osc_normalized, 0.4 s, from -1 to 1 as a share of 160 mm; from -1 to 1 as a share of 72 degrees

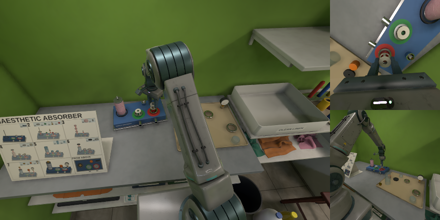R 618 116 110, 0 1 -100, 71 71 0, 32. Base. Camera 2 139 723, 67 -10 -73, -15 -99 0

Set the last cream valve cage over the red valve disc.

[-0.004, 0.003, -0.058, -0.007, -0.002, 0.000, 1.00, 0.000, 0.000, 0.000]
